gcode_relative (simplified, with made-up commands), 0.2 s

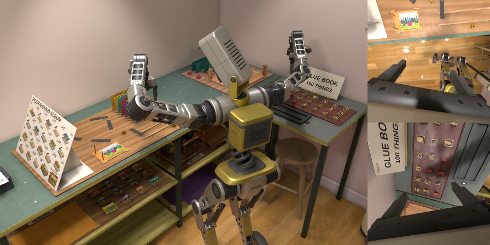R 423 -669 242, 13 -16 -98, -64 74 -21, 110. L 271 378 330, 0 0 -100, 0 -100 0, 110. Base. Camera -1189 879 1185, 76 -37 -54, -44 -90 -1

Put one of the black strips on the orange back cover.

M100 (base) 0.0 0.0 1.8
